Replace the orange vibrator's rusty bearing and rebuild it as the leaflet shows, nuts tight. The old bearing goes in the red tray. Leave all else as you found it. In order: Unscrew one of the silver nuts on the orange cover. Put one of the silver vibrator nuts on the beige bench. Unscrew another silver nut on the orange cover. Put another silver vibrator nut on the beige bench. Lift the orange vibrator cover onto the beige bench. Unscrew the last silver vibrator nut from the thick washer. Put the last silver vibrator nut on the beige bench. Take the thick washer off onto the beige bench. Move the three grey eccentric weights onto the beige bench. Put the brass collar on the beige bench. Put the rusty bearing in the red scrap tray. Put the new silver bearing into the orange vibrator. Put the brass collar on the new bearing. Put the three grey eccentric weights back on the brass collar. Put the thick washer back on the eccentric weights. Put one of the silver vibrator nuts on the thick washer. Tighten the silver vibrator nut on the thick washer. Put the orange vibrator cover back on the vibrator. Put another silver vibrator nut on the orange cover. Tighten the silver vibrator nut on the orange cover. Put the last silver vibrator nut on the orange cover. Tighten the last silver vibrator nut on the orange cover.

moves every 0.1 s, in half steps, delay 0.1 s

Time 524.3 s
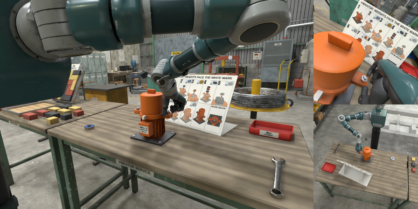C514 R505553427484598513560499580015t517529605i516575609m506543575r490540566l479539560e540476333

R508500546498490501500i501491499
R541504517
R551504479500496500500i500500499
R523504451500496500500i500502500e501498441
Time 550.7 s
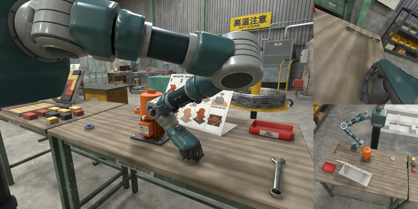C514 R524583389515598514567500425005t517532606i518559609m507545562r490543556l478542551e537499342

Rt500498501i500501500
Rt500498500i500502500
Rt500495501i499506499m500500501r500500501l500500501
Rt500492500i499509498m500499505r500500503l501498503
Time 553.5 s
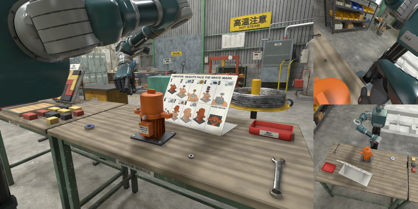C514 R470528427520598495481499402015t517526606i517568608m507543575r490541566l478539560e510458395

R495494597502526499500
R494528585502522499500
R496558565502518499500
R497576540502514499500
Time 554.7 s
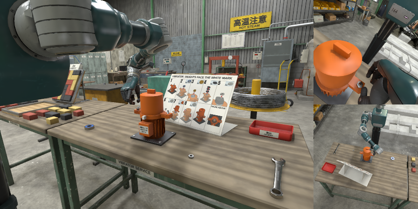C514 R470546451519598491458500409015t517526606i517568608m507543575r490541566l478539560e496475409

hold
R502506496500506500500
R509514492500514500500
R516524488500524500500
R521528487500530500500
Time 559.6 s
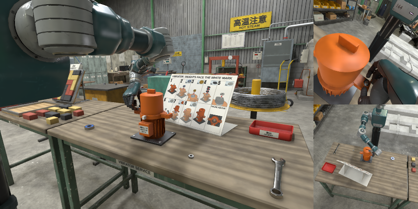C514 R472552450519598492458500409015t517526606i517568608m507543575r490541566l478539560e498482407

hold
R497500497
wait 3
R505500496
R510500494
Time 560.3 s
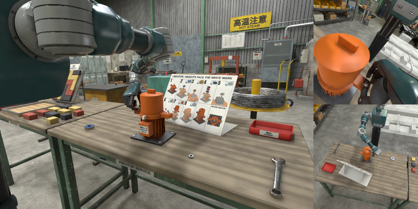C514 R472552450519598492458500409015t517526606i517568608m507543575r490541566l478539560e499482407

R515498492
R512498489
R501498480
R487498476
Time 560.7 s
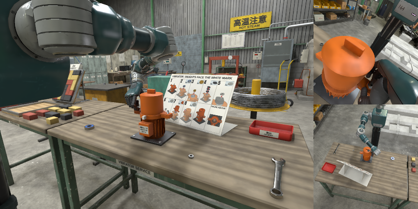C514 R475552448519598492458500409015t517526606i517568608m507543575r490541566l478539560e501482406

R462498493
R448500516
R465500542
R494500551498498501500t495503499
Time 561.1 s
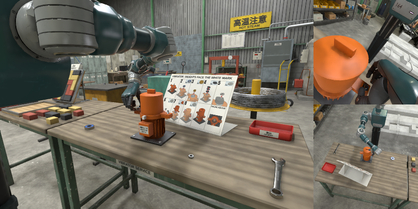C514 R470552449519598492458501409018t522523608i517568608m507543575r490541566l478539560e500482406

R532500525t497502499
R552500486t499501500
R533498455
R498498446
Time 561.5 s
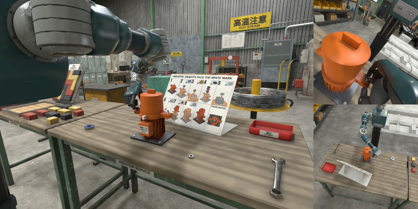C514 R475552452519598491458500409016t517526607i517570608m507543575r490541566l478539560e497483408

R459498472
R444498509t501500500
R463500543t499501499
R492500552
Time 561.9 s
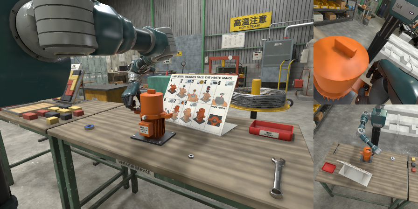C514 R470552449519598492458500409018t522523608i517568608m507543575r490541566l478539560e500482406

R531498523
R552498486
R533498455
R499500448
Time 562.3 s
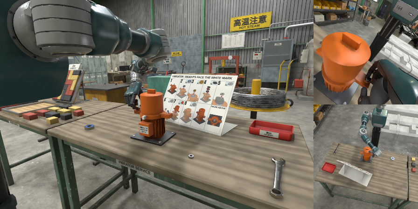C514 R475552452519598491458500409016t517526606i517570609m507543575r490541566l478539560e497483408

R459500472
R444498509
R465498542
R492500552
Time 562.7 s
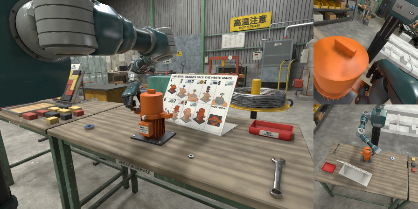C514 R470552449519598492458500409017t522523608i517568608m507543575r490541566l478539560e500483406

R531500523t497502499
R552500486t499500500
R533498455
R499498448
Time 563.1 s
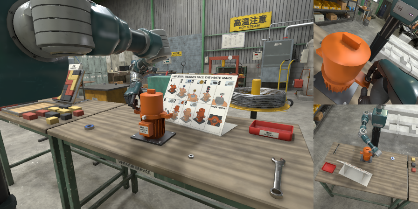C514 R475552452519598491458500409016t517526606i517570608m507543575r490541566l478539560e497484408

R459498472
R444498509
R463500543
R492502552t495503499
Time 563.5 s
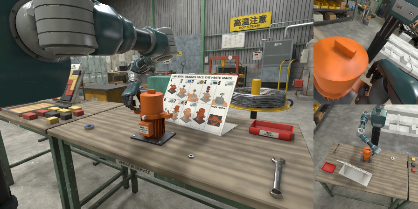C514 R470551449519598492458501409017t522523608i517568608m507543575r490541566l478539560e500483406

R531500523t497502499
R552498486
R534498454t500500499
R501500446t501500500
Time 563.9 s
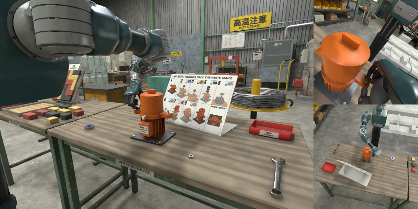C514 R475552452519598491458500409016t517526606i517570609m507543575r490541566l478539560e497484408

R459500472
R443498510
R463500543
R494500551
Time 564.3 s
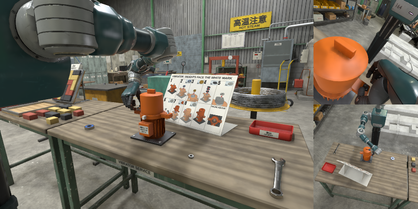C514 R470551449519598492458500409018t522522608i517568608m507543575r490541566l478539560e500483406

R534500523t496502499
R552498486t499501500
R533498455
R498500446
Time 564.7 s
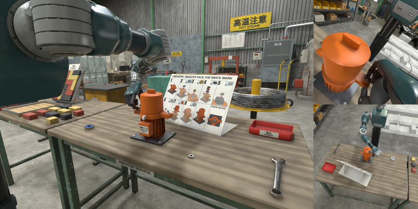C514 R475551452519598491458500409015t517526607i517570608m507543575r490541566l478539560e497484408

R458500473
R443498510t500499500
R463498543
R495500549t495503498
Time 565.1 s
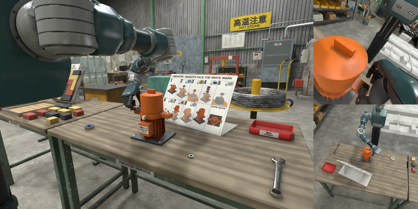C514 R470551449519598492458500409017t520523608i517568608m507543575r490541566l478539560e500483406

R535498522
R553500488
R537500470
R509500471t501500500
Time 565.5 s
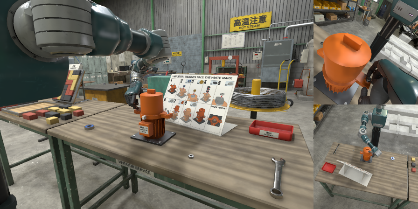C514 R476552452519598491458500409016t516526606i517570608m507543575r490541566l478539560e497484408

R477498486
R467498502
R475500508
R490500504
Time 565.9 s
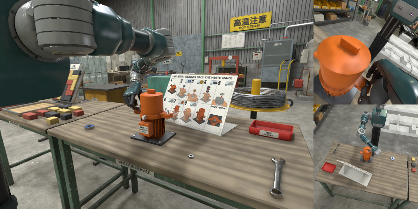C514 R472551450519598491459500409015t517525606i517568608m507543575r490541566l478539560e499483406

hold
hold
hold
R499500498500504500500
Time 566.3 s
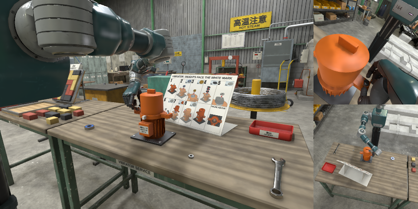C514 R472552450519598491458500409015t517525606i517568608m507543575r490541566l478539560e499484407

R499500498500508500500
R497502500500516500500
R497502500502522499500
R497502500502518499500
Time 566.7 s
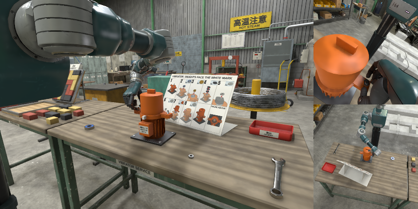C514 R472552451518598490451500413015t517525606i517568608m507543575r490541566l478539560e499484407

R497500497500512500500
hold
hold
R497500500
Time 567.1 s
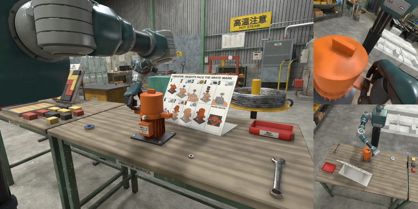C514 R472552450517598489444500417015t517525606i517568608m507543575r490541566l478539560e501485406

Rt500504500i500495500
hold
Ri501495500
Rt500502500i501495500
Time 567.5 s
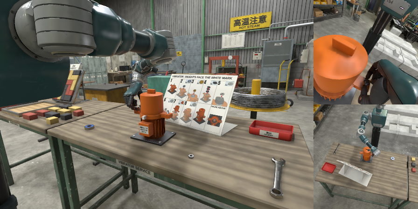C514 R472552450517598489445500417010t517529606i518564608m507543575r490541566l478539560e501485406

Rt500502500i501495500
Rt500503500i500495500
Rt500500499i500499500
Rt501503498i501496497m500500499r500500499l501500499
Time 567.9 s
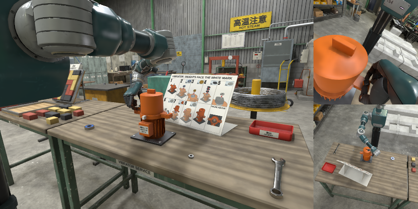C514 R472552450517598489445500417006t517531607i518560609m507543575r490541566l478539560e501485406

Rt501507496i502493495m500500497r500500497l501500497
Rt501509496i502490494
Rm500500497r500500497l501500497
R497494497t500508497i501489495m500500497r500500497
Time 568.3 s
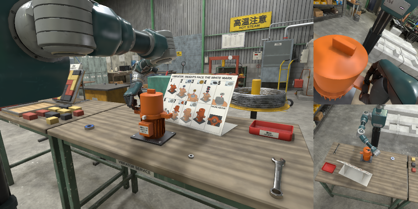C514 R472552450517598489445500417004t518533605i519559607m507543572r490540563l479539557e501485406

Rm500500497l500500498
R497494500m500500497r500500497l500500498
hold
Rt501508496m500500497r500501497l500501498
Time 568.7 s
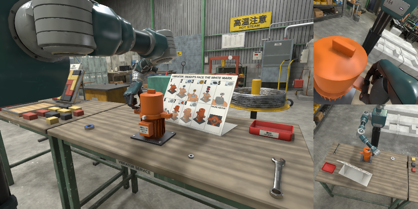C514 R472551450517598489445500417003t517533606i518559608m507544568r490540560l479539554e501484406

R497496497
R497492497m500500497r500501498l500501498
R499488498
R497484500
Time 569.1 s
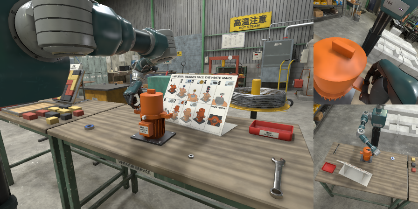C514 R472550450517598489445500417003t518533606i518559608m507544565r490541557l479541552e501484406

R497482500m500501498r499501499l500501499
R496486498
R497492497
hold
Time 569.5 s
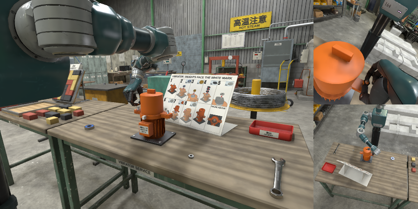C514 R472547450517598489445500417004t518533606i518559608m507545563r490542556l478542551e501482405

hold
hold
R497486500
R497470500
R497442497
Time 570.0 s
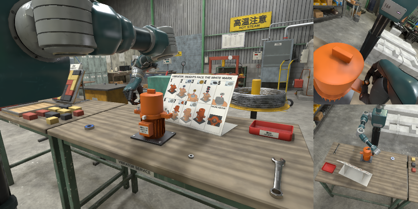C514 R472545450517598489445500417004t518533606i518559608m507545562r490542556l478542551e501482405

R499420493e506452498
R501400489500492500500e505436493
R504392483500486500500e501420492
R510392472500480500500e504410480
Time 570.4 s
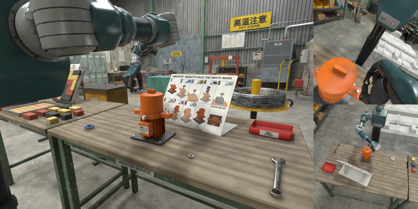C514 R473528449518598490448501415004t518533606i518559608m507545562r490542556l478542551e503472404

R515400460499478498500e511414470
R522430441499478498500e523426459
R532464427500478500500e533436447
R538506416500474500500e538448440
